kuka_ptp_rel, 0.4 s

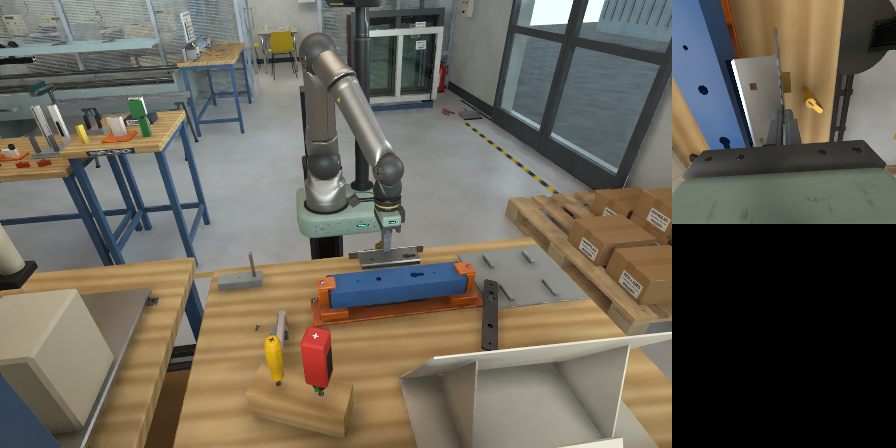R joints 14 14 38 125 -16 41 -56, 419 131 95, 6 0 -100, -100 0 -6, 3. Torso joints 481. Base. Camera 1236 -80 716, -83 8 -54, 12 99 -4

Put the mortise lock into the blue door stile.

PTP_REL {A1 -1.21, A2 2.39, A3 -1.19, A4 0.95, A5 -2.41, A6 -2.69, A7 1.73}
GRIP(0.1)
